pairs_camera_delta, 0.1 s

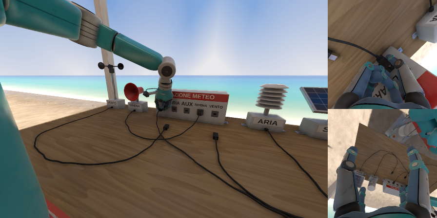R 331 -257 -59, 0 96 30, -72 -21 66, 126, tips 0 -73 123, 72 0 123, 0 72 123, -72 0 123. L -7 -4 570, -9 74 67, -93 -30 21, 11, tips 0 20 129, -11 0 99, 0 -4 120, 17 0 78. Base. Head 44 17. Camera 227, 0 -95 -30

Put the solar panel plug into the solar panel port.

R: position x=+0 y=+0 z=+1 | L: position x=+1 y=+0 z=+1 rotation rx=+0.1 ry=+0.2 rz=-0.1 grip=+14 thumb thumb_x=+0 thumb_y=+11 thumb_z=-2 index index_x=-5 index_y=+0 index_z=-6 middle middle_x=+0 middle_y=-8 middle_z=+0 ring ring_x=+0 ring_y=+0 ring_z=+2 | base forward=+0 left=+0 turn_left=+0.0 | head pan=-0.2 tilt=+0.0
